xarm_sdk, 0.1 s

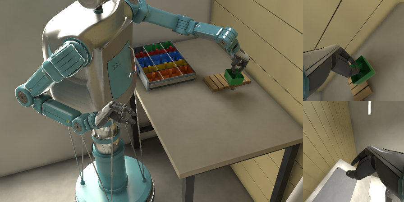R 307 -268 291, 99 1 -11, 11 0 99, 11, tips 15 28 125, 15 65 126, 6 43 74. L 560 351 158, -19 3 -98, -74 -66 12, 2, tips 15 -34 124, 16 -57 125, 7 -44 63. Base. Camera 755 -1087 1107, -32 71 -62, 92 39 -3
right.set_servo_cartesian([306.8, -268.0, 291.3, 96.2, -0.2, 90.4])
right.set_gripper_position(98)
right.move_thumb(15.4, 28.1, 124.7)
right.move_index(15.3, 65.2, 125.5)
right.move_middle(6.4, 43.1, 74.2)
left.set_servo_cartesian([559.9, 350.9, 158.1, 172.8, 8.4, -49.5])
left.set_gripper_position(14)
left.move_thumb(15.3, -33.9, 124.3)
left.move_index(16.1, -56.8, 125.5)
left.move_middle(6.9, -44.1, 62.9)
base.move(0.0, 0.0, 0.0)

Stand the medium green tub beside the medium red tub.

right.set_servo_cartesian([307.2, -267.8, 291.2, 96.2, -0.2, 90.4])
right.set_gripper_position(102)
right.move_thumb(15.5, 27.9, 124.7)
right.move_index(15.3, 65.0, 125.5)
right.move_middle(6.4, 43.4, 73.5)
left.set_servo_cartesian([563.7, 396.7, 154.0, 172.0, 9.6, -34.8])
left.set_gripper_position(0)
left.move_thumb(16.8, -44.8, 120.7)
left.move_index(17.6, -46.3, 121.7)
left.move_middle(6.8, -44.1, 62.7)
base.move(-0.1, 0.0, 0.0)
